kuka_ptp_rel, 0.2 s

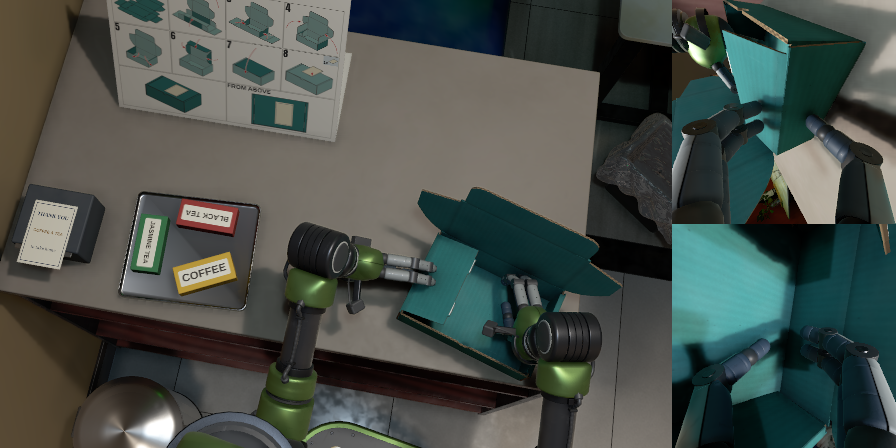R joints -16 -2 120 10 -114 2, 499 -62 33, 62 33 -72, 72 13 68, 33, tips 0 -24 145, 12 26 146, -12 26 147. L joints 6 -3 120 21 -105 -80, 474 103 71, 24 -85 -47, 6 50 -87, 47, tips 0 33 146, 12 -32 146, -12 -30 147. Torso joints 570. Base. Camera 134 137 1365, 28 9 -96, 33 -94 0

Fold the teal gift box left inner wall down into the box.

R: GRIP(74.0)
L: PTP_REL {A1 -3.96, A2 -0.34, A3 1.87, A4 -7.10, A5 0.00, A6 0.95}
L: GRIP(38.5)
L: SET_thumb({thumb_x 0.0, thumb_y -2.7, thumb_z -0.8})
L: SET_index({index_x 0.0, index_y 3.2, index_z -0.9})
L: SET_middle({middle_x 0.0, middle_y 1.1, middle_z -0.5})
